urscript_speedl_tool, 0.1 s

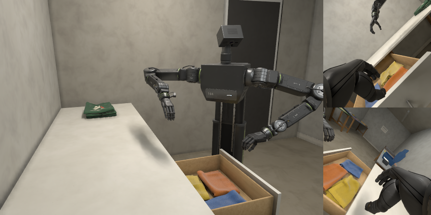R 45 364 1218, 6 98 -20, 27 -21 -94, 53, tips 13 7 105, 18 72 105, 3 73 105, -10 73 102, -24 75 92. L 455 517 1128, -42 90 -7, 89 43 15, 30, tips 13 -20 104, 17 -62 105, 4 -65 105, -10 -65 102, -23 -66 92. Base. Camera 1372, 0 24 97, 100 2 0

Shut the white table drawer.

speedl(in_tool([0.000, 0.000, 0.000, 0.00, 0.00, 0.00]), a=5) # right
rq_move(86) # right
set_thumb([0.000, 0.000, 0.000]) # right
set_index([0.000, 0.000, 0.000]) # right
set_middle([0.000, 0.000, 0.000]) # right
set_ring([0.000, 0.000, 0.000]) # right
set_little([0.000, 0.000, 0.000]) # right
speedl(in_tool([0.100, 0.069, 0.055, 0.20, -0.07, -0.05]), a=5) # left
rq_move(162) # left
set_thumb([0.003, -0.030, -0.004]) # left
set_index([0.002, 0.014, 0.001]) # left
set_middle([0.000, 0.000, 0.000]) # left
set_ring([0.000, 0.019, 0.000]) # left
set_little([0.001, 0.027, 0.000]) # left
set_base([0.000, 0.000, 0.00])
